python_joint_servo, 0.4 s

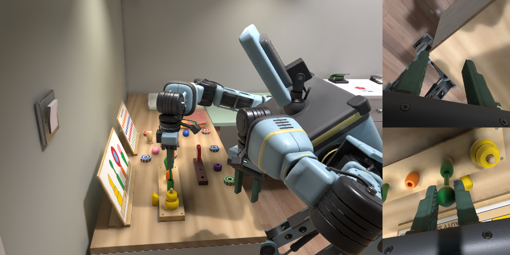R joints 140 10 -88 77 -78 98 -105, 553 -11 149, 0 0 -100, 12 99 0, 21. L joints 153 55 -88 133 -62 97 118, 358 212 172, 0 1 -100, 62 -79 0, 44. Torso joints 256. Base. Camera 589 878 647, -10 -92 -39, -99 10 2
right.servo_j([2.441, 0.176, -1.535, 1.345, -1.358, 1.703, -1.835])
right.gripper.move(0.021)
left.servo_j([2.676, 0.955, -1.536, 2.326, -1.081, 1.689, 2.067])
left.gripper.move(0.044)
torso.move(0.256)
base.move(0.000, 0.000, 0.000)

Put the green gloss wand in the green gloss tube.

right.servo_j([2.409, 0.184, -1.549, 1.369, -1.382, 1.674, -1.825])
right.gripper.move(0.010)
